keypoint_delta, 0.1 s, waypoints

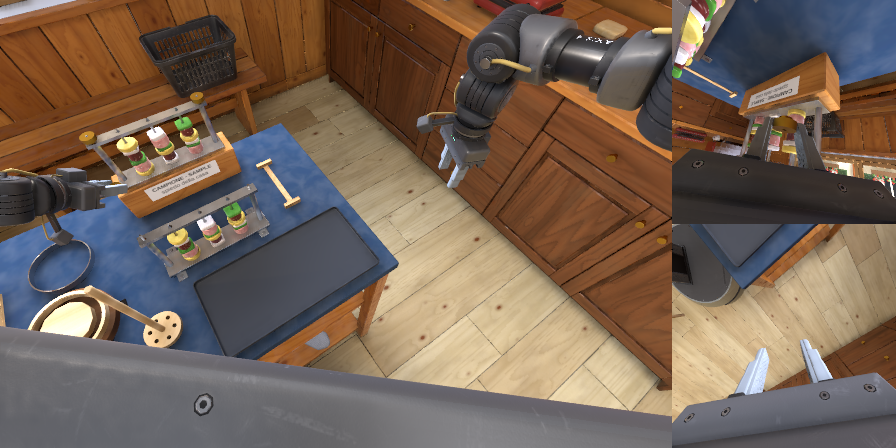R 250 535 467, 0 100 0, -18 0 98, 45. L -505 565 452, 20 70 69, -96 0 28, 31. Base. Head 7 58. Camera 756, 0 85 53, 100 0 0

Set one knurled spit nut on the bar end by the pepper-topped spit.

R501500500499500500499500500 L528500498526500495496500499 B500500500 E496498
